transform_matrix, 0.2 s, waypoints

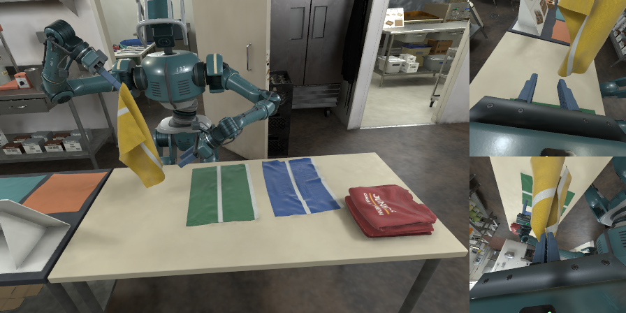R 443 -98 1272, -5 58 -81, -84 -46 -28, 2. L 521 88 1014, 2 -83 -55, -100 -1 -2, 41. Base. Camera 1327 273 1524, -85 0 -53, 3 100 -5
right matrix: 0.540 -0.840 -0.047 0.443 -0.668 -0.462 0.583 -0.098 -0.512 -0.284 -0.811 1.272; gripper: 0.002
left matrix: -0.013 -1.000 0.024 0.521 -0.555 -0.013 -0.832 0.088 0.832 -0.024 -0.555 1.014; gripper: 0.041
base: 0.000 0.000 0.000

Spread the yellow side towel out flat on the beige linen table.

right matrix: 0.611 -0.782 -0.124 0.442 -0.596 -0.557 0.579 -0.098 -0.521 -0.280 -0.806 1.272; gripper: 0.000
left matrix: -0.006 -1.000 0.009 0.518 -0.471 -0.005 -0.882 0.079 0.882 -0.010 -0.471 1.019
